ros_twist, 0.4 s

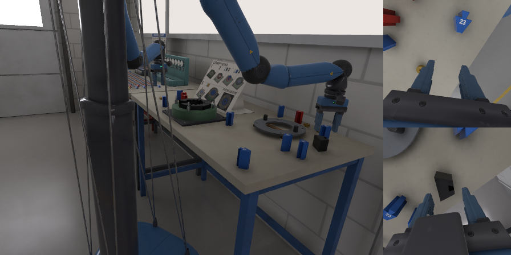R 430 -602 92, 0 0 -100, 48 -87 0, 56. L 550 356 127, -1 0 -100, -97 25 1, 48. Base. Camera -624 -652 402, 79 51 -34, 55 -83 4

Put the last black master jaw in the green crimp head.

right_twist: {linear: {x: -0.001, y: 0.002, z: -0.046}, angular: {x: 0.00, y: 0.00, z: 0.00}}
right_gripper: {position: 0.056}
left_twist: {linear: {x: 0.000, y: 0.000, z: 0.000}, angular: {x: 0.00, y: 0.00, z: 0.00}}
left_gripper: {position: 0.048}
cmd_vel: {linear: {x: 0.000, y: 0.000}, angular: {z: 0.000}}
